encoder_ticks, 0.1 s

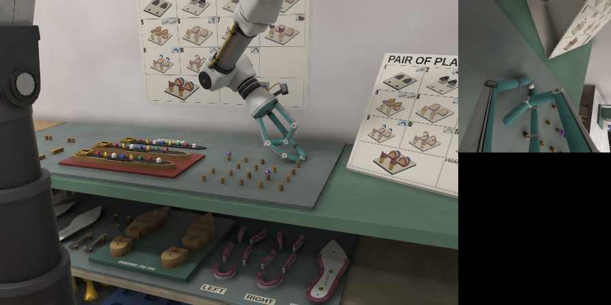R joints 72 22 -120 70 69 -93 -137, 562 -348 26, -17 -69 -71, -93 -14 35, 39, tips 0 -17 199, -38 -22 123, -15 9 199. Torso joints 510. Base. Camera -457 -574 361, 88 37 -30, 38 -93 -3
2867,2299,684,2842,2834,990,494,39,0,-17,199,-38,-22,123,-15,9,199,510,0,0,2048

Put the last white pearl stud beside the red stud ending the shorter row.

2866,2298,684,2841,2835,991,493,37,0,-15,200,-38,-22,123,-13,8,200,510,0,0,2048
